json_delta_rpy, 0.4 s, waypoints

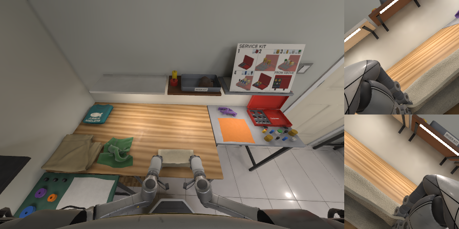R 417 -133 35, 43 1 -90, 90 2 43, 0, tips 17 41 135, 26 54 136, 6 54 137, -11 52 132. L 417 80 36, 42 -4 -91, -90 8 -42, 0, tips 17 -42 135, 26 -53 135, 6 -52 136, -11 -51 132. Base. Head 0 48. Camera 131 0 837, 67 0 -75, 0 -100 0

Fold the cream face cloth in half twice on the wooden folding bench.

{"right": {"position": {"x": -7.8, "y": -0.2, "z": -6.9}, "rotation": {"roll": 0.0, "pitch": 0.1, "yaw": 0.1}, "thumb": {"thumb_x": 6.8, "thumb_y": 47.3, "thumb_z": -26.6}, "index": {"index_x": -8.6, "index_y": -26.5, "index_z": -14.3}, "middle": {"middle_x": -0.9, "middle_y": -15.8, "middle_z": -9.0}, "ring": {"ring_x": 0.0, "ring_y": 0.4, "ring_z": 0.0}}, "left": {"position": {"x": -6.8, "y": 0.5, "z": -6.8}, "rotation": {"roll": 0.0, "pitch": 1.0, "yaw": 0.0}, "grip": 0.01, "thumb": {"thumb_x": 6.9, "thumb_y": -44.7, "thumb_z": -25.9}, "index": {"index_x": -9.3, "index_y": 26.4, "index_z": -14.5}, "middle": {"middle_x": -0.2, "middle_y": 14.5, "middle_z": -9.1}, "ring": {"ring_x": 0.0, "ring_y": 0.1, "ring_z": 0.0}}}
